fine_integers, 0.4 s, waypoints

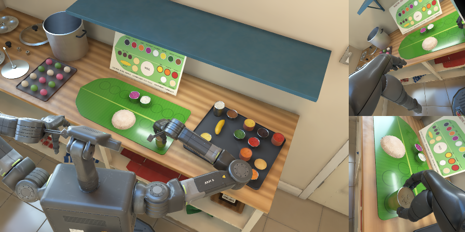R 435 -183 75, 1 0 -100, 84 55 1, 47, tips 15 15 124, 24 77 125, 7 77 125, -10 43 56, -22 42 51. L 224 157 324, 0 0 -100, -100 0 0, 96, tips 15 12 123, 21 -106 124, 4 -106 125, -13 -107 122, -28 -104 102. Base. Camera -357 -304 1307, 60 5 -80, 11 -99 3
43469,-18266,7546,14903,27576,107,4695,1513,1497,12449,2386,7663,12523,669,7721,12519,-1010,4312,5559,-2202,4209,5072,22419,15721,32434,22222,-22203,-26,9600,1506,1200,12308,2108,-10567,12423,400,-10620,12530,-1252,-10689,12155,-2813,-10438,10221,0,0,0

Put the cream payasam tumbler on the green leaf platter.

43514,-18295,7258,14919,27571,113,5526,1501,916,12459,2408,8233,12535,670,8293,12545,-1023,4341,5544,-2164,4208,5067,22419,15746,32425,22222,-22203,-15,9600,1507,1198,12309,2108,-10566,12424,400,-10619,12530,-1252,-10689,12154,-2813,-10438,10221,0,1,1
